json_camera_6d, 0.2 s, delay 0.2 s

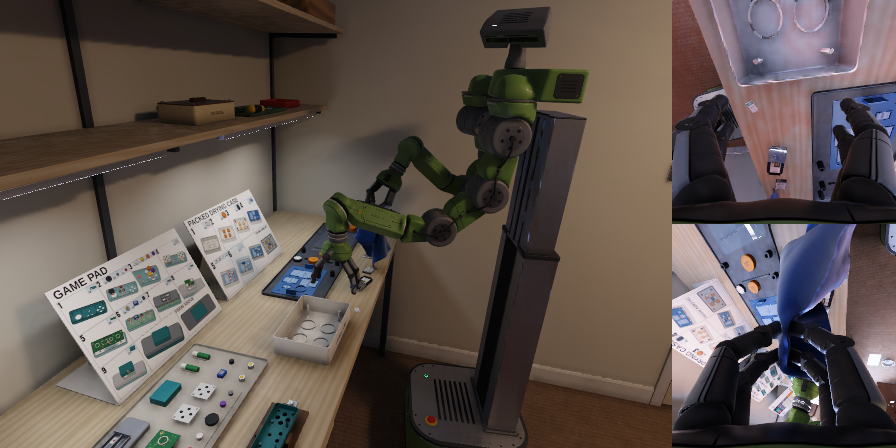R 140 -64 1488, -52 84 18, 76 55 -36, 1, tips 18 -7 145, 18 9 144, -18 8 144, -18 -8 145. L -1 187 1277, -3 93 36, -91 -18 38, 125, tips 18 71 147, 18 -70 147, -18 -71 147, -18 71 147. Base. Camera 730, 3 -93 -35
{"right": {"position": [0.140, -0.064, 1.488], "rotation": [0.399, 0.053, 0.915, 0.755, 0.547, -0.361], "gripper": 0.001, "thumb": [0.018, -0.007, 0.145], "index": [0.018, 0.009, 0.144], "middle": [-0.018, 0.008, 0.144], "ring": [-0.018, -0.008, 0.145]}, "left": {"position": [-0.001, 0.187, 1.277], "rotation": [-0.421, 0.313, -0.851, -0.907, -0.179, 0.382], "gripper": 0.125, "thumb": [0.018, 0.071, 0.147], "index": [0.018, -0.070, 0.147], "middle": [-0.018, -0.071, 0.147], "ring": [-0.018, 0.071, 0.147]}, "base": [0.000, 0.000, 0.000]}

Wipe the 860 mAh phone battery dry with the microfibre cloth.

{"right": {"position": [0.140, -0.064, 1.488], "rotation": [0.400, 0.054, 0.915, 0.755, 0.547, -0.362], "gripper": 0.000, "thumb": [0.018, 0.019, 0.127], "index": [0.018, -0.028, 0.118], "middle": [-0.018, -0.029, 0.118], "ring": [-0.018, 0.029, 0.118]}, "left": {"position": [-0.001, 0.187, 1.277], "rotation": [-0.421, 0.314, -0.851, -0.907, -0.179, 0.382], "gripper": 0.125, "thumb": [0.018, 0.071, 0.147], "index": [0.018, -0.070, 0.147], "middle": [-0.018, -0.070, 0.146], "ring": [-0.018, 0.070, 0.147]}, "base": [0.000, 0.000, 0.000]}
